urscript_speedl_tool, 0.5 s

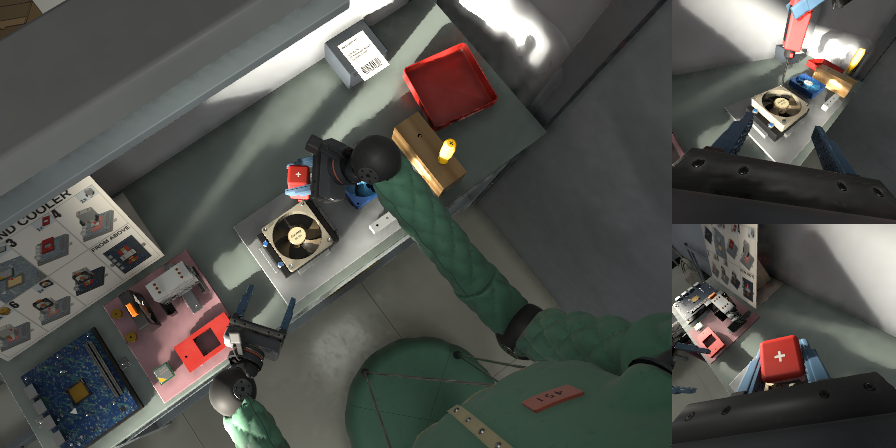R -80 1081 343, -75 66 4, 5 0 100, 42. L -131 1186 117, 28 38 88, 95 0 -30, 81. Base. Camera 2135, 0 97 23, 100 0 0

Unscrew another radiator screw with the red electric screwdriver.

speedl(in_tool([0.001, 0.000, -0.002, 0.00, 0.00, 0.00]), a=5) # right
rq_move(182) # right
speedl(in_tool([0.000, 0.000, 0.000, 0.00, 0.00, 0.00]), a=5) # left
rq_move(67) # left
set_base([0.000, 0.000, 0.000])
